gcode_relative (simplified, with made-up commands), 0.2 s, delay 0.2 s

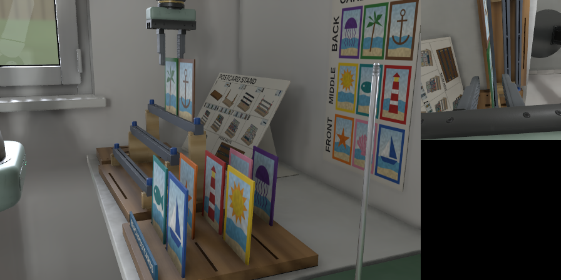R 496 5 320, -2 -1 -100, -100 -5 2, 35. Base. Camera 226 -974 348, 35 91 -22, 93 -35 0

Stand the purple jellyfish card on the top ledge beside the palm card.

G91 G1 X8.3 Y-12.8 Z16.8
